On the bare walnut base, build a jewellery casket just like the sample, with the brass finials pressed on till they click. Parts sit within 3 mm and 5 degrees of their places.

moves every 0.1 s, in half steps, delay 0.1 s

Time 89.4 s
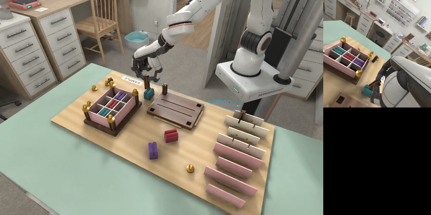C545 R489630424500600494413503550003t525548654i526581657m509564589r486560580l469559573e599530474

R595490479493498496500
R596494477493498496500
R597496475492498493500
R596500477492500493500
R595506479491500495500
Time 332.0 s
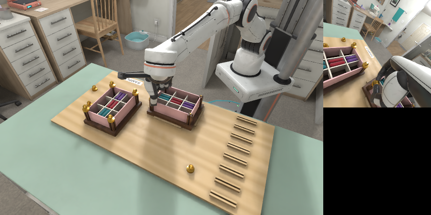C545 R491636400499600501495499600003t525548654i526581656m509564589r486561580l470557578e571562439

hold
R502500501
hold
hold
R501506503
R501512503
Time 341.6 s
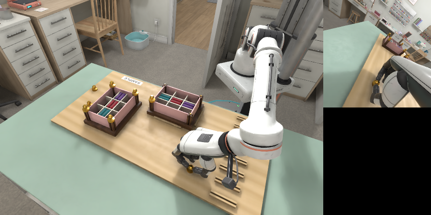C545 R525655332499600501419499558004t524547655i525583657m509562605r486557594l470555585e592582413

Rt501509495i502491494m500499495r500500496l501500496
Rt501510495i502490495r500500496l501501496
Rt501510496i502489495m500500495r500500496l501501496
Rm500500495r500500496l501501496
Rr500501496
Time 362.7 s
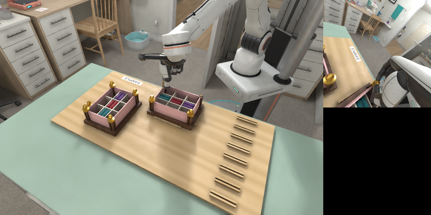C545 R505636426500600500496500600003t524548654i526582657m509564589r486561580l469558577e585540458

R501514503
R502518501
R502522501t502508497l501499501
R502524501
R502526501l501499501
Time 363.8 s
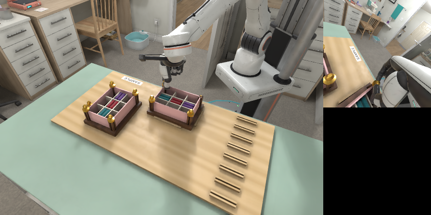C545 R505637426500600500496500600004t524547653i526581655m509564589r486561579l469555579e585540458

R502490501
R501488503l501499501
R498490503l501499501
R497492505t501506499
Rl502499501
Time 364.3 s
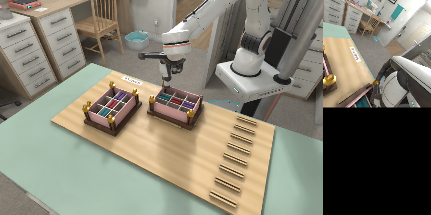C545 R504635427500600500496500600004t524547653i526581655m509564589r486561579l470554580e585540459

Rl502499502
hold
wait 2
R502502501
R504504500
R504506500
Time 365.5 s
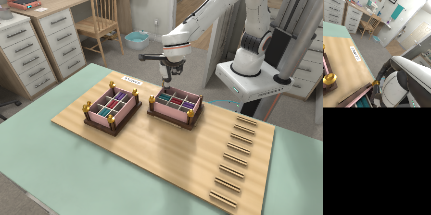C545 R505637426500600500496500600004t524547654i526581656m509564589r486561579l471552582e585540458

Rt501504499i501495498l501499501
Rt500501499i500498499
Rt500499500i500501500l500501500
Rt500499500r501500500l499501499
Rt500498500i500502500
Rt500498500i500502500
Rt500494501i499507500m500499503r500499502l500500501
Rt500495500i499508500m500499508l500501502
Rt500497500m500497511r500497509
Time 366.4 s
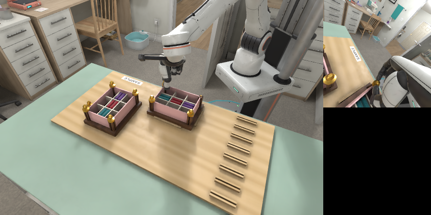C545 R505637426500600500496500600013t524541655i525589656m509563592r487560581l469553583e585540458

Ri499503501m500498510r500498506l500502501
Rm500500508r499499504l501502501
Rm499501505r499498505
hold
Rm500500502
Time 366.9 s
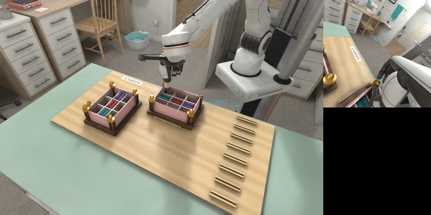C545 R505637426500600500496500600015t524541654i524592657m509562604r486556590l469555584e585540458

Rr500500503
Rr500501502
Rr500501502
R502496501
R502480501
R499464502500498500500
R484460500500488500500
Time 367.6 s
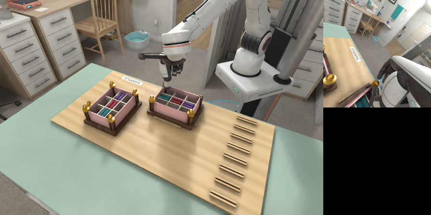C545 R505633426500600500496500600015t524541654i524592657m509561605r486557594l469555584e586539459

R465468496500478500500
R453478494500470500500
R448486491500466500500
R445490491500466500500
R443492490499466502500
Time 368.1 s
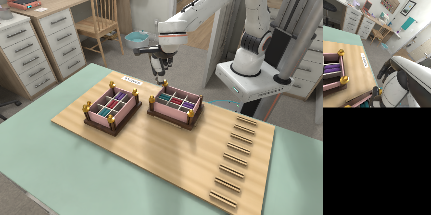C545 R492628424501600500469500595015t524541654i524592657m509561605r486557594l469555584e584540459

R445494491498464503500
R445494491498464503500
R445496491499464502500
R443498490499464502500
R443500490498464503500
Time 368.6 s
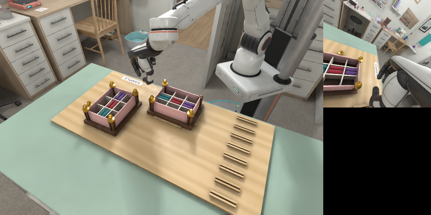C545 R477627421502600501439500580015t524541654i524592657m509561605r486557594l469555584e580542459

R445500491498466503500
R445500491498466503500
R443502490498464503500
R445504491498464503500
R445504491498466503500
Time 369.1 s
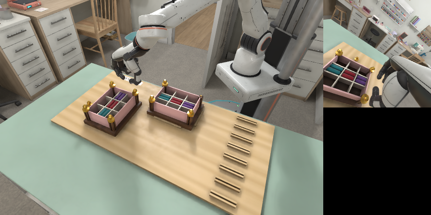C545 R461628418502600502417500555015t524541654i524592657m509561605r486557594l469555584e575545460

R445504491496466502500
R445506491496466502500
R443508490498464503500
R445508491498464503500
R443510490496464502500
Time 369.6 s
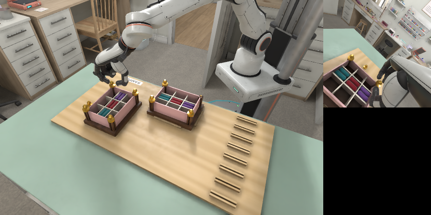C545 R444631415501600502402501522015t524541654i524592657m509561605r486557594l469555584e568550461

R444512493495466504500
R443514490495466504500
R443516490496466502500
R443520490496466502500
R447524492496466502500
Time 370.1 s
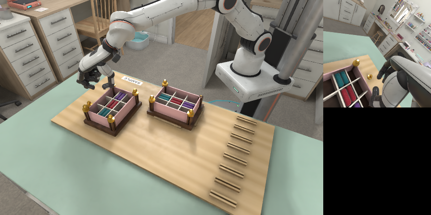C545 R431635413501600502400501492015t524541654i524592657m509561605r486557594l469555584e557560462

R451526493496470502500
R457530494496474502500
R464534495496478502500
R471536497496484502500
R483532497496490502500
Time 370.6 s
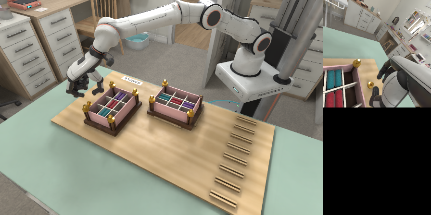C545 R420644411500600502405501469015t524541654i524592657m509561605r486557594l469555584e546576462

R491526499497494501500
R497514501497498501500
hold
hold
hold
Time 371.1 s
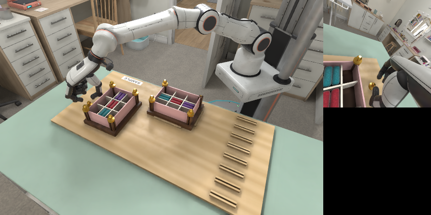C545 R418648411500600500406500467015t524541654i524592657m509561605r486557594l469555584e545578462

hold
R502508501
R503518499
R503524499
R502522501499502502500
R501518503
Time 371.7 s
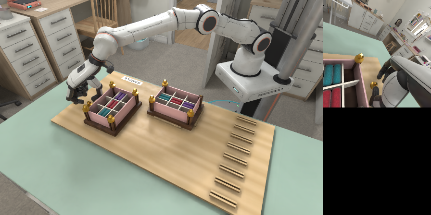C545 R418652410500600500406500467015t524541654i524592657m509561605r486557594l469555584e545579462

R502512501
hold
hold
hold
hold
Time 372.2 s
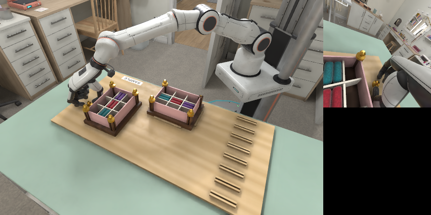C545 R418655410499600500405499467015t524541654i524592657m509561605r486557594l469555584e545579462

Rt500503501i500497500
Rt501505501i501495500
Ri501494499
Rt500503500i501494500
Rt500502500i501495500
Rt499502499i500495500
Rt500503500i500495500
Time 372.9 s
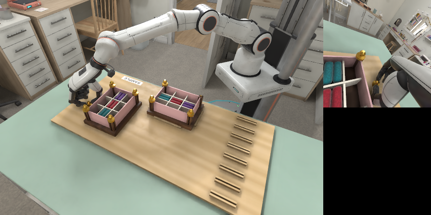C545 R418655410499600500405499467005t525546655i526584657m509561605r486557594l469555584e545579462

Rt500499499i500499499
Rt501503498i501496498m500500498r500500499l501500499
Rt501508496i501493495m500500495r500500496l501501496
Rt501511495i502490495
Rt501510496m500500495r500500496l501501496
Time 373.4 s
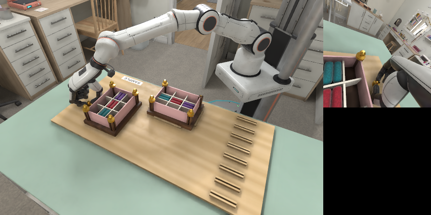C545 R418655410499600500405499467003t525547654i526581656m509562602r486557591l470556582e545579462

Rt501511496i502490496m500500495r500500496l501501496
Rr500501496
Rm500500496r500501496l500501497
R502496504m500500496r500501496l500501497
R503480502500498500500
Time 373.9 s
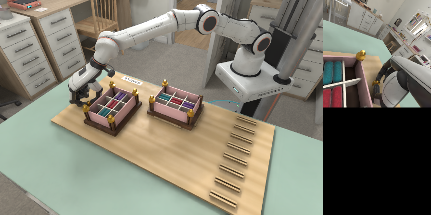C545 R418655410499600500405499467002t524548654i526581656m509562595r486558585l470558577e545579462

R506460501m500500496r500501496l500501497
R518442501
R534434501m500501497r499502498l500501498
R556432500500498500500
R573436501501496498500m500502499r499502499
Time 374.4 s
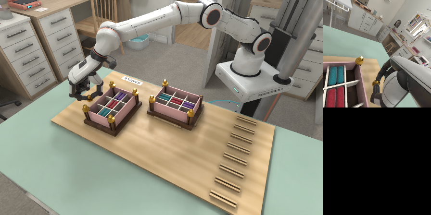C545 R423642410499600500406499467002t524548654i526581656m509562590r486559581l469559573e552566464

R586444499501494498500
R593456498501494498500
R598466499501496498500
R599470500501496498500
R602474499500494496500
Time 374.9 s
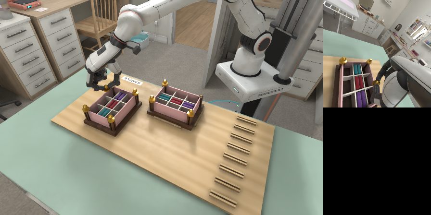C545 R447630410498600500407498463003t524548654i526581656m509564589r486560580l469559573e573543469

R605478498500494496500
R605484498500494496500
R605488498502494497500
R604490500502494497500
R602492499500494496500
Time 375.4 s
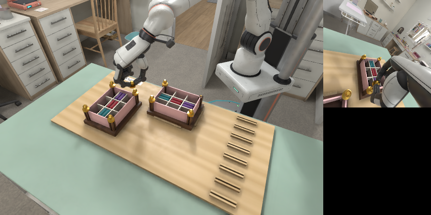C545 R475625409498600499409498458003t524548654i526581656m509564589r486560580l469559573e594531475

R605494498500494496500
R603496497502494497500
R605498498502494497500
R607502499500494496500
R604504500499494497500
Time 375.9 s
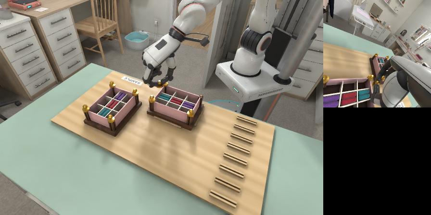C545 R503625408498600500412498453003t524548654i526581656m509564589r486560580l469559573e613526485

R602506499499494497500
R600510498502494497500
R596514498
R586518499500494496500
R577520498500494496500
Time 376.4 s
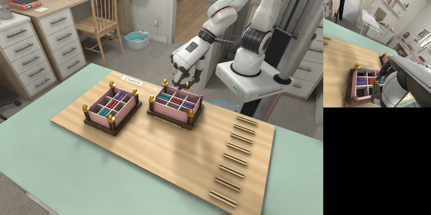C545 R530627407498600500414498449003t524548654i526581656m509564589r486560580l469559573e627525496

R561522498
R547524499t503510496r500501499l500500499
R526524499
R512522500499498497500
R504512500
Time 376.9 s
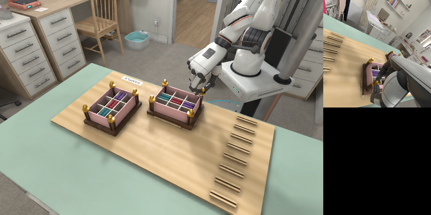C545 R543634406499600500415499448003t525548654i526581656m509564589r486561579l468559572e629526500

hold
hold
R499500502
Rl502499503
hold
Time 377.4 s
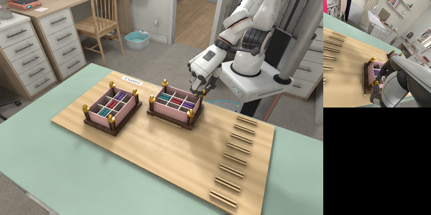C545 R543635406500600499415499447003t525548654i526581656m509564589r486561579l468559572e629526499

hold
Rl501499503
hold
Rl501499503
Rl502499503
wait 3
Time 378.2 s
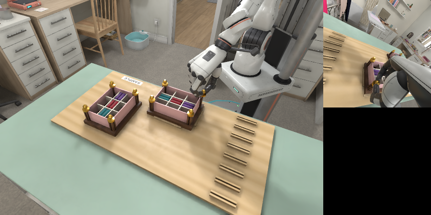C545 R543635406500600499415499447003t525548654i526581656m509564589r486561580l470557578e629526499

hold
hold
R497500501
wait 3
R496498502502500501500
R494500503
